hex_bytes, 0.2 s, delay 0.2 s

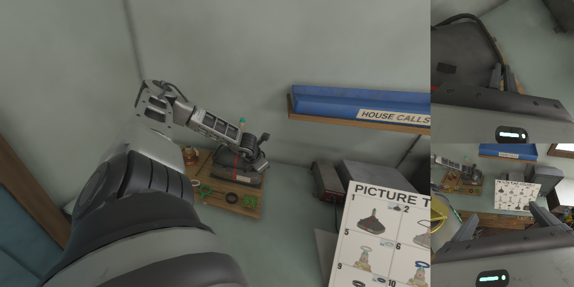R 229 -43 -185, 27 55 79, 95 -26 -14, 110. L 184 434 523, 42 81 40, 50 17 -85, 8. Base. Head 66 31. Camera 547, 0 51 86, 100 0 0

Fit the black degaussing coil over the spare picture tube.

8008008008008008000008098037EF800800800CB6800800800800800
